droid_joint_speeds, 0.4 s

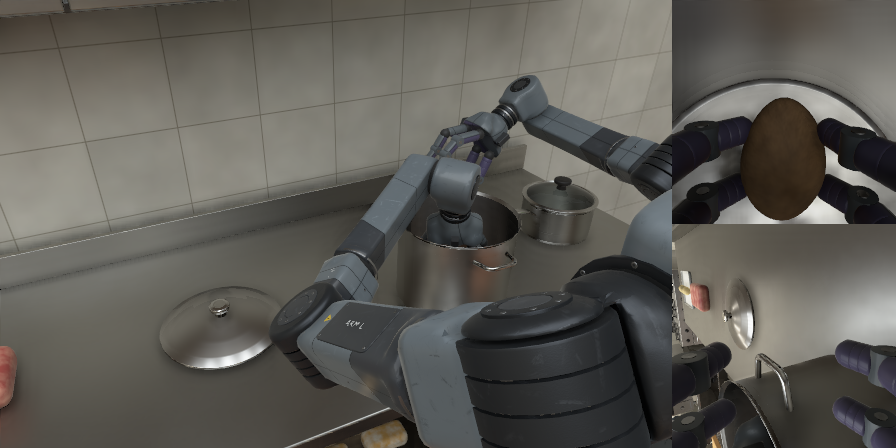R joints 69 25 -40 24 -79 98 -99, 794 -193 196, -5 83 -56, 4 -55 -83, 71, tips 23 -45 176, 22 45 176, -22 45 176, -22 -46 176. L joints 56 14 -61 78 -130 78 -69, 661 -138 40, 27 -25 -93, -54 -84 6, 42, tips 22 31 176, 22 -30 176, -22 -33 176, -22 33 176. Torso joints 710. Camera -105 462 699, 80 -33 -50, -40 -92 -2

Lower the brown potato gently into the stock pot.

[0.00, 0.00, 0.00, 0.00, 0.00, 0.00, 0.00, 0.58, -0.002, 0.015, 0.000, 0.000, -0.016, 0.000, 0.000, -0.017, 0.000, 0.000, 0.016, 0.000, -0.01, 0.00, -0.01, -0.01, 0.00, -0.02, 0.00, 0.82, 0.000, 0.012, 0.003, 0.000, -0.018, 0.007, 0.000, -0.019, 0.005, 0.000, 0.018, 0.006, 0.000]
